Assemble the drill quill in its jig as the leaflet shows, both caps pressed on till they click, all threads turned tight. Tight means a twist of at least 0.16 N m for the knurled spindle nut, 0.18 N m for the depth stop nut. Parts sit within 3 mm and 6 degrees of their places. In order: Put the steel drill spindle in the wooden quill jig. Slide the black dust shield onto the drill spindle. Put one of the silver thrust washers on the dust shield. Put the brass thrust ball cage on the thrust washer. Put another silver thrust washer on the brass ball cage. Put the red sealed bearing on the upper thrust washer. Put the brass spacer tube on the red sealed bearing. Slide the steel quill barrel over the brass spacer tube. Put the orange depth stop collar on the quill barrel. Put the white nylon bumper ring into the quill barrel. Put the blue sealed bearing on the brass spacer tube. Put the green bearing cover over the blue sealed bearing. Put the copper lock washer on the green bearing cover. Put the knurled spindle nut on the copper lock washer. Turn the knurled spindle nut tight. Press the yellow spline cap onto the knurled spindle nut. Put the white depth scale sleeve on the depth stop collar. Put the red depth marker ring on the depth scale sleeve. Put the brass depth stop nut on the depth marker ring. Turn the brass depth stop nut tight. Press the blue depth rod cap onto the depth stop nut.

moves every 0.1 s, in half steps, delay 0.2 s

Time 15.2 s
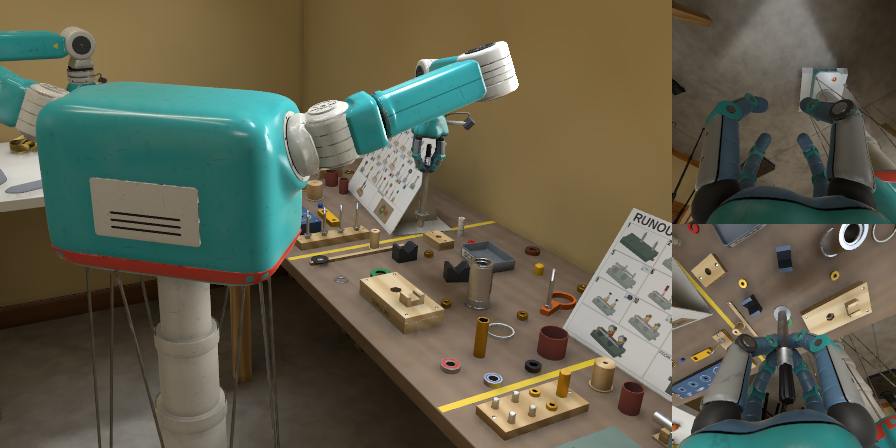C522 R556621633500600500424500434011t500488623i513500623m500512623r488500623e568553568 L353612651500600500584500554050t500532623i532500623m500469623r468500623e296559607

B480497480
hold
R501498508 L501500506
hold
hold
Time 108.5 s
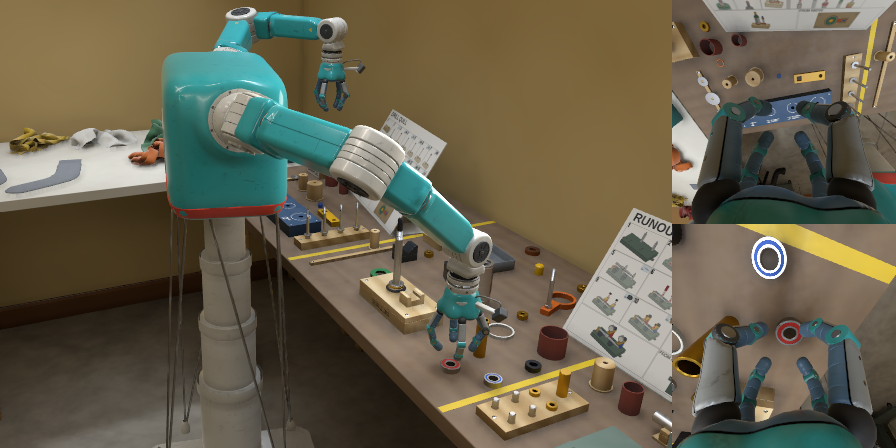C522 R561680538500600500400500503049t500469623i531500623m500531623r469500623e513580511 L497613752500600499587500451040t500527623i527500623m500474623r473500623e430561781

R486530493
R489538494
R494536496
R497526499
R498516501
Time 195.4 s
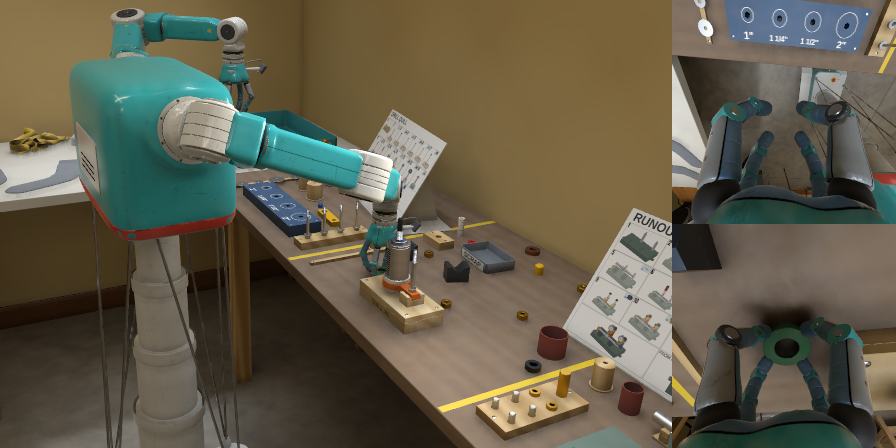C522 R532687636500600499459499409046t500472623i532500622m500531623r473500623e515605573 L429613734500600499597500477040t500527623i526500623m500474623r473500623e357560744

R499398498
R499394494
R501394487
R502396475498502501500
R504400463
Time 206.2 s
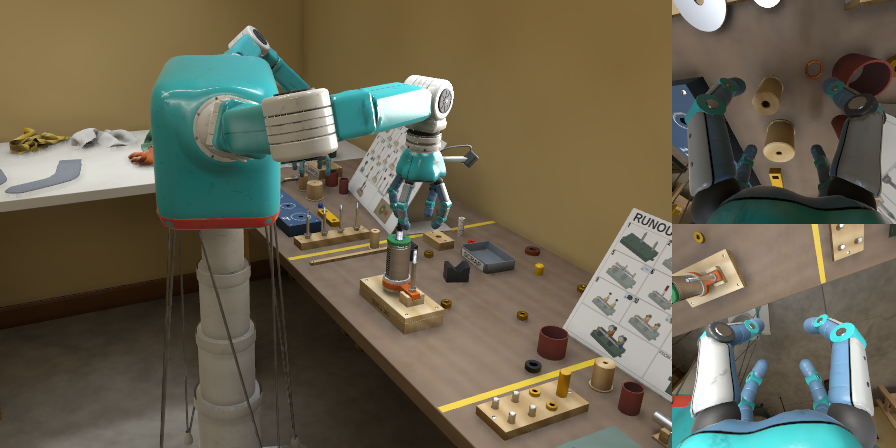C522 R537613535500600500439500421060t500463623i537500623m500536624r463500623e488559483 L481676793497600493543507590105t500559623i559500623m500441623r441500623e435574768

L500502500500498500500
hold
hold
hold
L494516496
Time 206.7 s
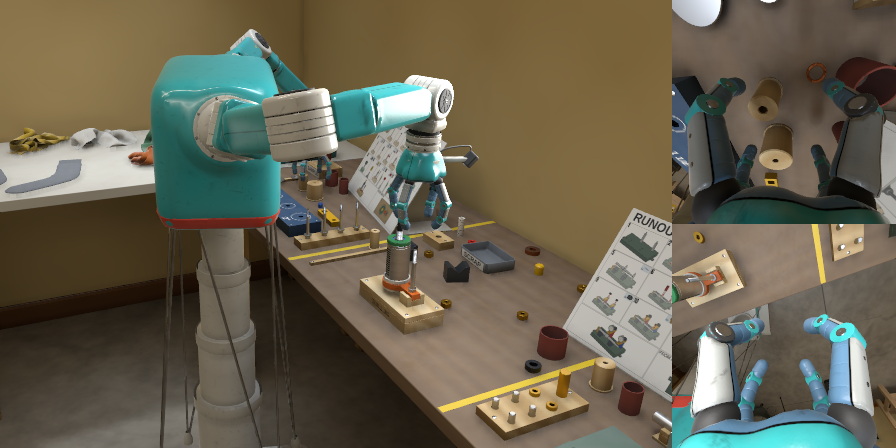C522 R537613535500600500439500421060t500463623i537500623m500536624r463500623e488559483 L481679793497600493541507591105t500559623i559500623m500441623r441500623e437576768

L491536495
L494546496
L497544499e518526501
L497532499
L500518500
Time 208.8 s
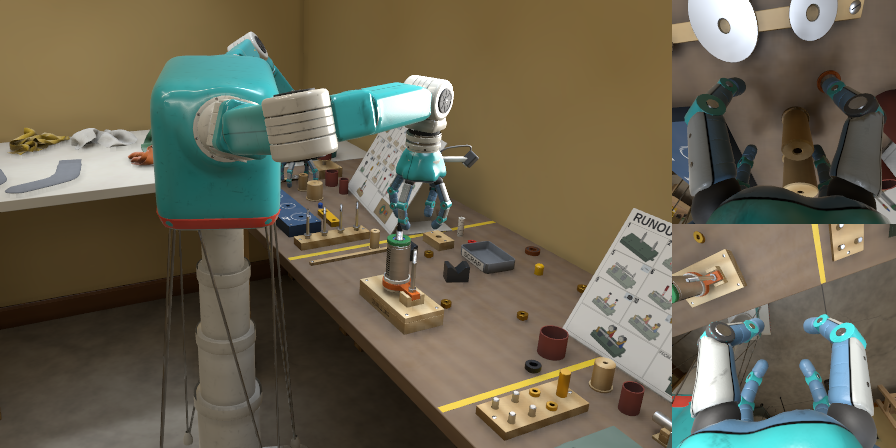C522 R537613535500600500439500421060t500463623i537500623m500536624r463500623e488559483 L470686796497600494541507591105t500559623i559500623m500441623r441500623e434577769

L500458500t500494500i496500500m500504500r503500500
L500420500500498500500t500486500i488500500m500511500r511500500
L498420501502488499500t500488500m500511500
L499446503502476499500i488500500m500511500r511500500
L506466508502468499500t500497500i488500500m500512500r511500500
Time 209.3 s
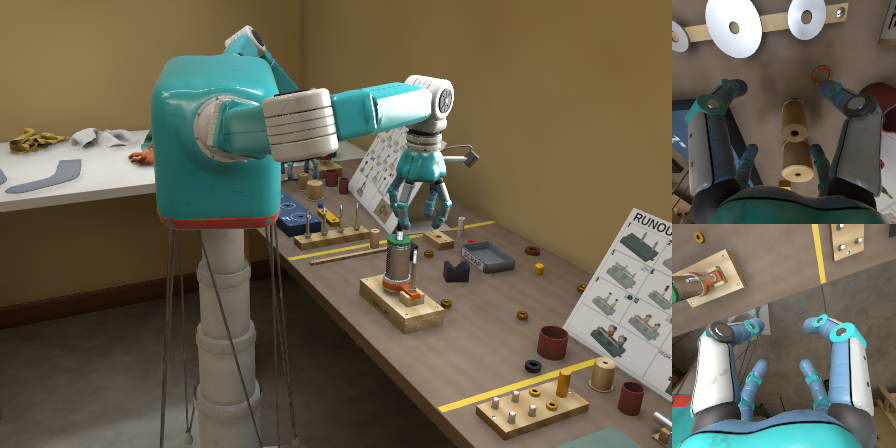C522 R537613535500600500439500421060t500463623i537500623m500536624r463500623e488559483 L471677796497600494540507591095t500553623i555500623m500445623r444500624e432572768

L507478512502464499500t500497500i488500500m500512500r511500500
L509488516502464499500t500495500i488500500m500512500r512500500
L509494520502464499500t500492500i488500500m500512500r512500500
L511500519502464499500t500488500i488500500m500512500r513500500
L511502519502464499500t500488500i489500500m500512500r513500500
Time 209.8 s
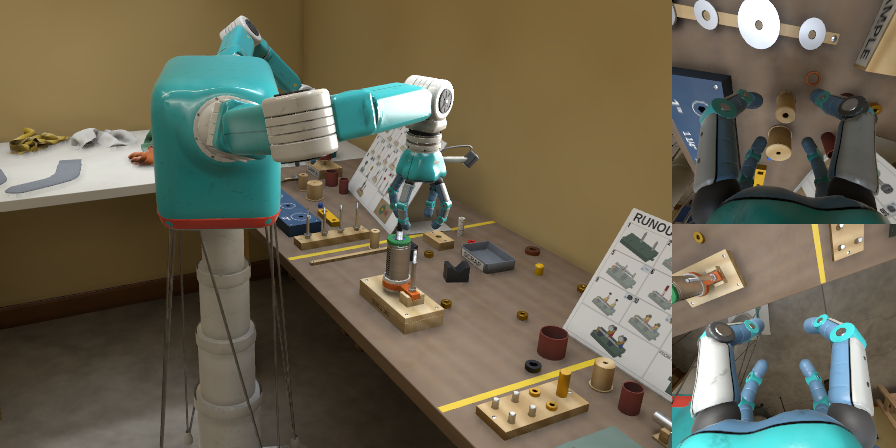C522 R537613535500600500439500421060t500463623i537500623m500536624r463500623e488559483 L472669799499600495513505599068t500544623i537500623m500462623r461500624e430567767

L511502519502462499500t500487500i494500500m500506500r506500500
L511502519502462499500r504500499
L511504519503464501500t500492498i488500496m500512496r512500496
L509504520503464501500t500496500i498500500m500502500r503500500
L507508516503464501500t500493498i492500497m500509497r508500497
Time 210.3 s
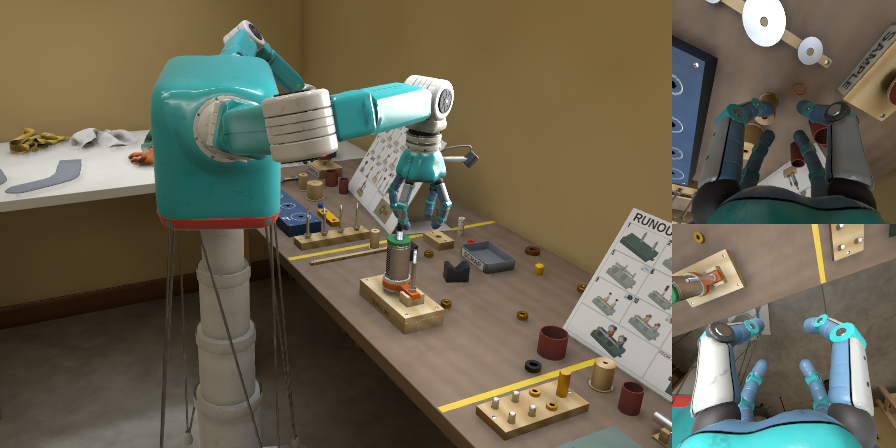C522 R537613535500600500439500421060t500463623i537500623m500536624r463500623e488559483 L475669803501600497482503598039t500527624i524500623m500475624r475500624e432570768

L506512515503464501500t500500501i504500501m500497501r497500501
L505514511503468501500r497500501
L502516505502474499500
L501520502502484499500t500501500i502500501
L501524502500492500500
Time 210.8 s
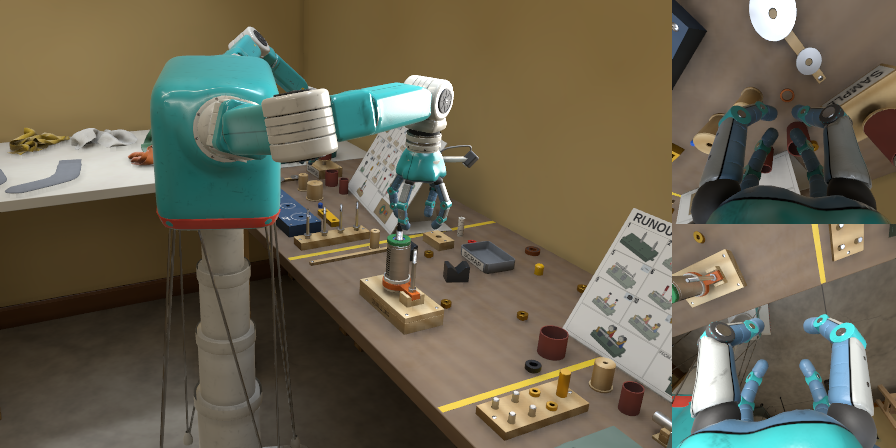C522 R537613535500600500439500421060t500463623i537500623m500536624r463500623e488559483 L478673808500600500449500586028t500521623i520500622m500480622r480500622e436575768

L501518502
L500510500
hold
hold
hold
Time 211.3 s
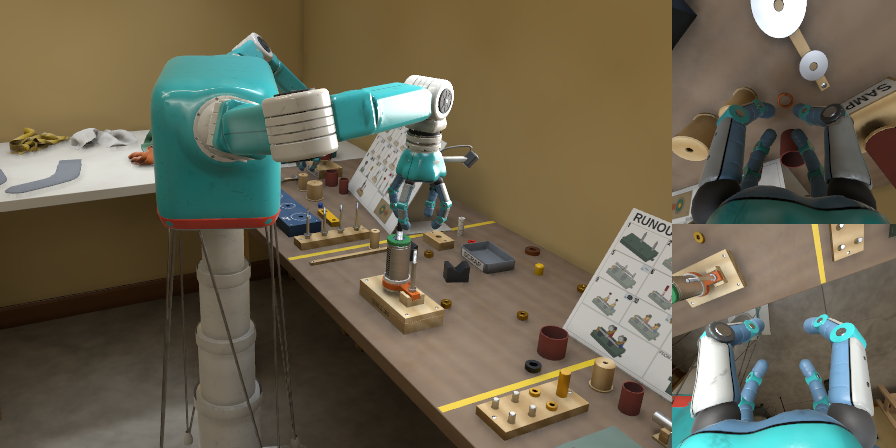C522 R537613535500600500439500421060t500463623i537500623m500536624r463500623e488559483 L478678809500600500442500582031t500522623i522500623m500478623r478500623e438578769

L498512501
L500530500
L500544500
L498548501501498502500
L498542501
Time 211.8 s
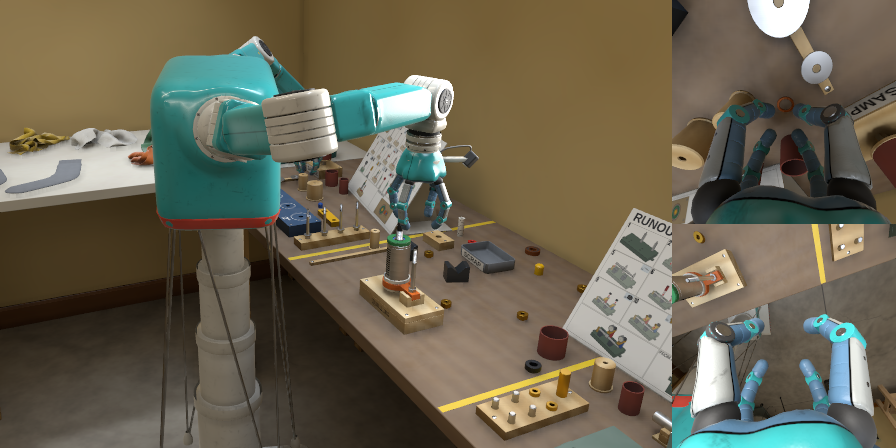C522 R537613535500600500439500421060t500463623i537500623m500536624r463500623e488559483 L478682809500600500442500582031t500522623i522500623m500478623r478500623e439581769

L500532500
L500520500
L498512501
hold
hold
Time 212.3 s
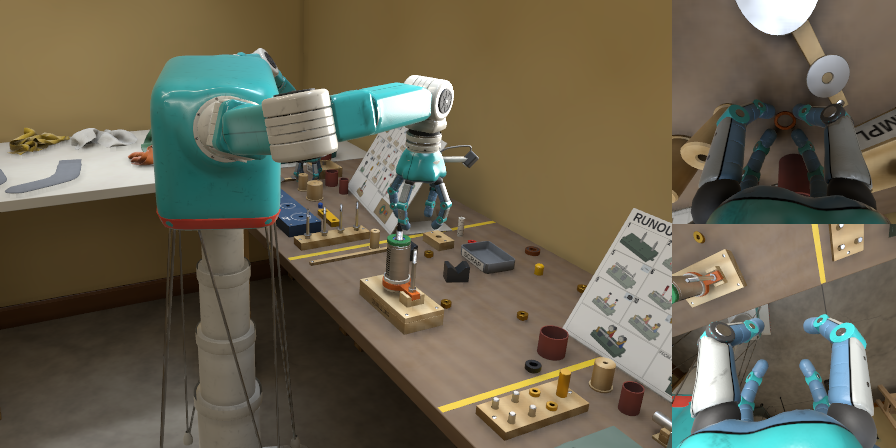C522 R537613535500600500439500421060t500463623i537500623m500536624r463500623e488559483 L478691809500600500441500581031t500522623i522500623m500478623r478500623e442589768

Lm500499501
hold
Lt500496501i497500501m500503501r503500501
Lt500495500i496500500m500504500r504500500
L500510500t500495500i495500500m500505500r505500500
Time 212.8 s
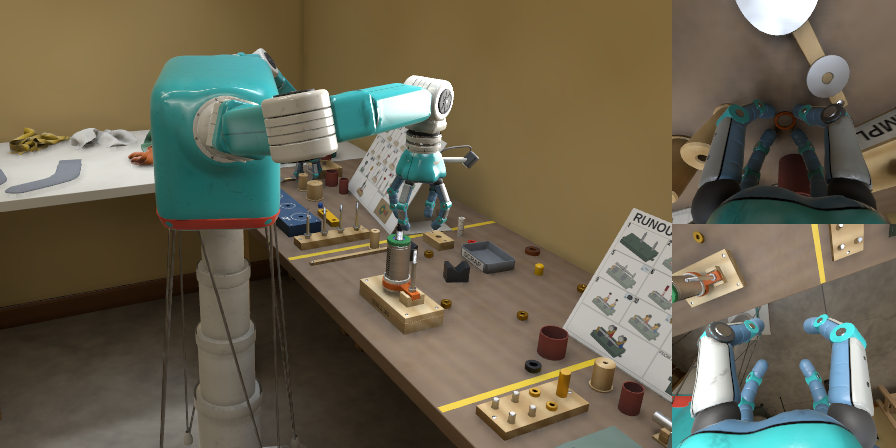C522 R537613535500600500439500421060t500463623i537500623m500536624r463500623e488559483 L478691809500600500441500581030t500522623i522500623m500478623r478500623e442589768

Lt500494500i495500500m500505500r506500500
L499510498498502501500t500495500i495500500m500505500r505500500
Lt500495500i495500500m500505500r505500500
Lt500494500i495500500m500505500r505500500
Lt500495498i494500497m500506497r506500497
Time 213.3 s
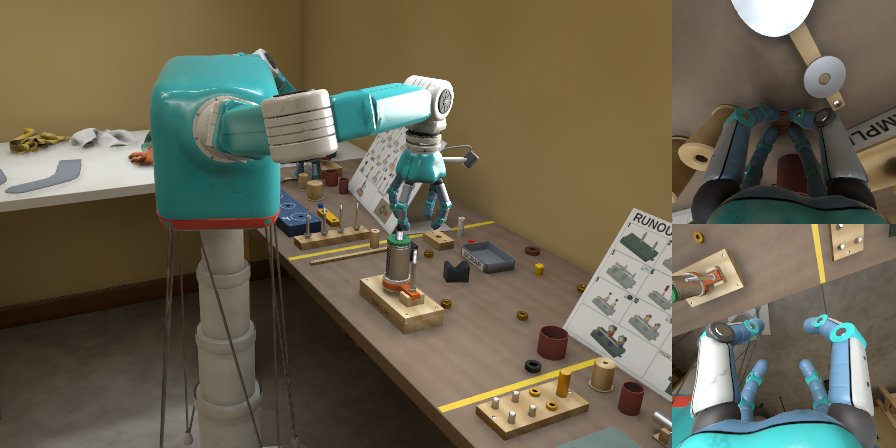C522 R537613535500600500439500421060t500463623i537500623m500536624r463500623e488559483 L478691810499600500442499581018t500515624i516500623m500484623r485500623e442590768

Lt500494496i491500495m500509495r509500495
Lt500493496i489500495m500511495r511500495
Lt500493497i488500495m500512495r512500495
Lt500492496i487500494m500513494r513500494
Lt500491496i485500493m500514493r515500493
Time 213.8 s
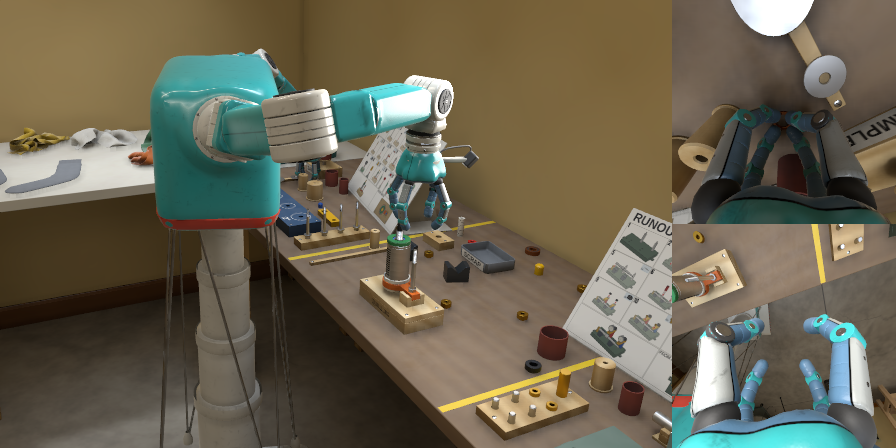C522 R537613535500600500439500421060t500463623i537500623m500536624r463500623e488559483 L478691809500600500442500581012t500511622i514500623m500486622r487500623e442590768

L498510496t500490495i484500492m500515492r516500492
L498504496t500489494i483500491m500517491r517500491
L498496496i482500490m500518491r518500490
L498492496t500488493i480500489m500519490r520500489
L499484498t500487492i479500488m500520488r521500488
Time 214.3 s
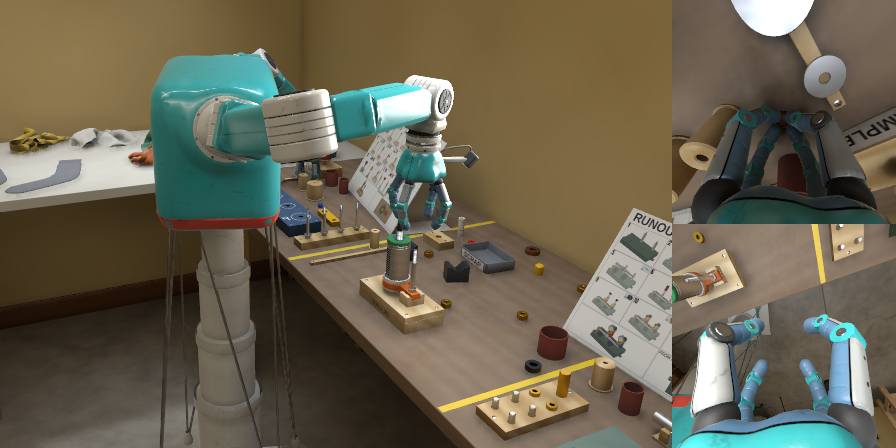C522 R537613535500600500439500421060t500463623i537500623m500536624r463500623e488559483 L478691809500600500442500581012t500511623i514500623m500486623r487500623e442590768

L499470498t500486492i478500487m500521487r522500487
L500454500t500485491i477500486m500522486r523500486
L500430500i485500490m500517489
L503408497t500488493i484500490m500517489r517500488
L503416492t500500502i502500504m500499503r499500503
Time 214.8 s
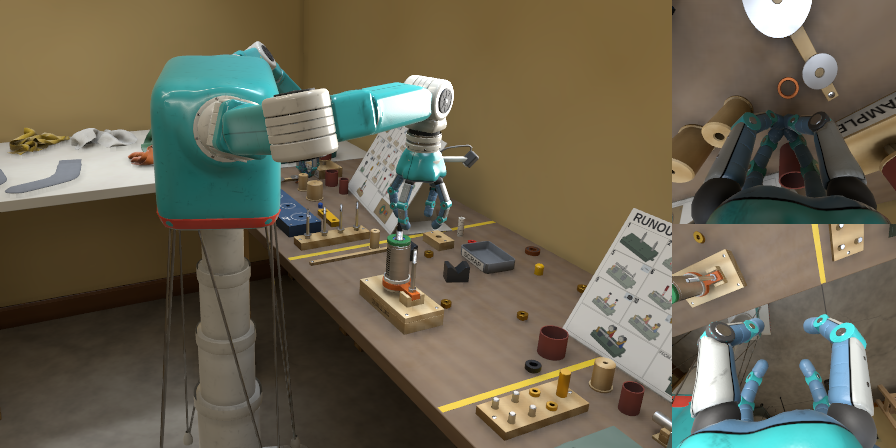C522 R537613535500600500439500421060t500463623i537500623m500536624r463500623e488559483 L478684809499600500442500581000t500507621i506500619m500493620r494500620e440584768

L504456494500502500500
Lt500498502i500500503m500501502r501500502
Lt500495500i496500500m500504500r505500500
Li495500500m500505500
L497498499t500496498i496500498m500505498r504500498
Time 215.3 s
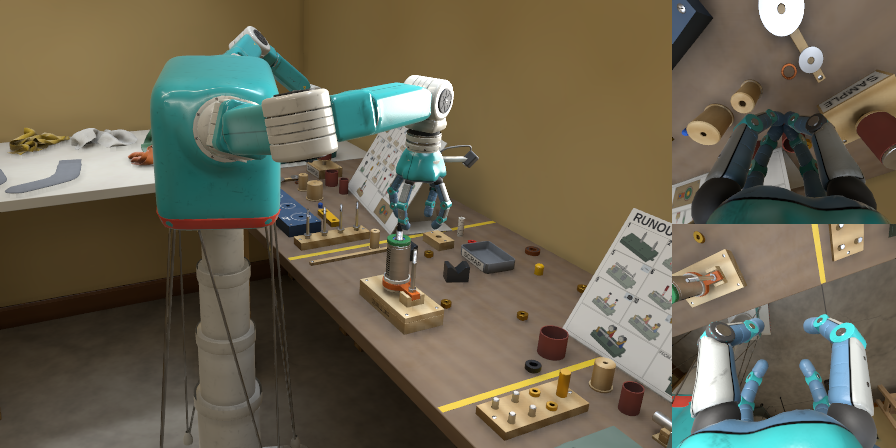C522 R537613535500600500439500421060t500463623i537500623m500536624r463500623e488559483 L479671808499600500442500582004t500508624i508500624m500491624r492500624e436574768

L497498499500504500500t500495497i496500497r505500497
L495502502500512500500t500501498i502500498m500499498r499500498
L489504505500524500500t500510499i511500499m500490499r490500499
L483508505500538500500t500513499i515500500m500486499r485500499
L477512508500550500500t500512500
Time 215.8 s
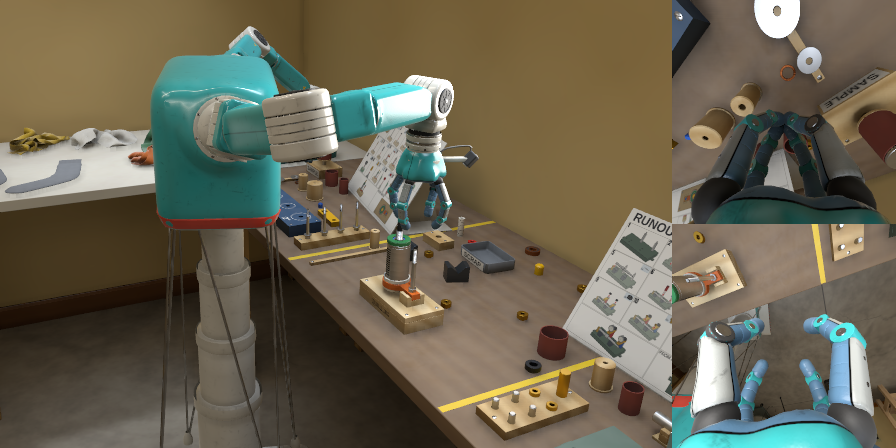C522 R537613535500600500439500421060t500463623i537500623m500536624r463500623e488559483 L478671808499600500448500585005t500509624i508500623m500491623r492500623e436574768

L476516510500558500500t500507500
L476518510502564499500
L477520508502564499500
L481522506500562500500
L487524506500554500500
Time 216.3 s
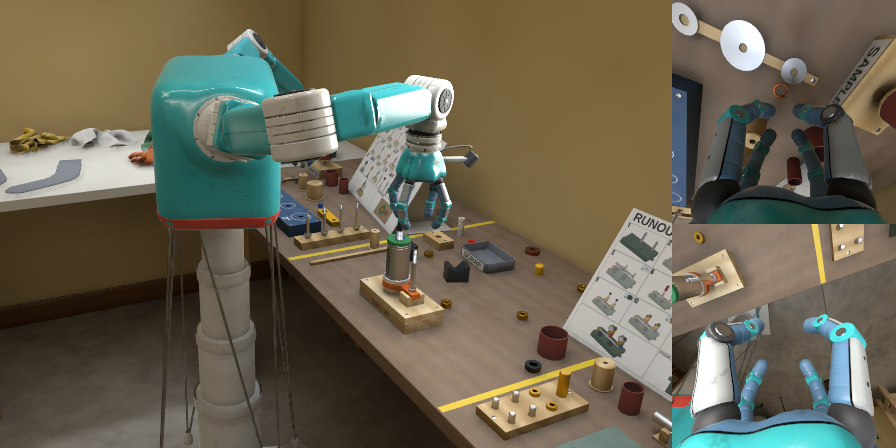C522 R537613535500600500439500421060t500463623i537500623m500536624r463500623e488559483 L472676811500600500495500600031t500522623i522500623m500478623r478500623e434576768

L493522503500546500500
L496516500500536500500
L497510499500526500500
L500504500500516500500
L500502500500508500500
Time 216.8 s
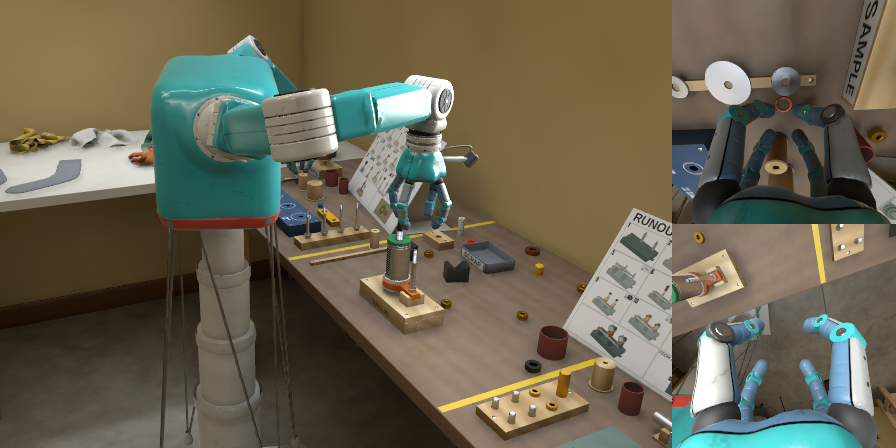C522 R537613535500600500439500421060t500463623i537500623m500536624r463500623e488559483 L470681811500600500537500593031t500522623i522500623m500478623r478500623e434580769

hold
hold
hold
L500516496
L500532491
L499540492
